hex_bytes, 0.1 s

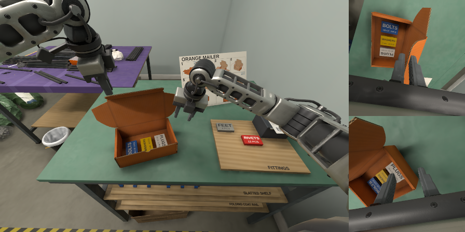R 34 365 397, -21 96 19, 96 24 -11, 45. L -206 220 363, -3 98 19, -29 -19 94, 10. Base. Head -15 43. Camera 523, 0 68 74, 100 0 0

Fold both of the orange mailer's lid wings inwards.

8AB7EE78F8077779FC97E8F583E8068587757DCD31800800800800800
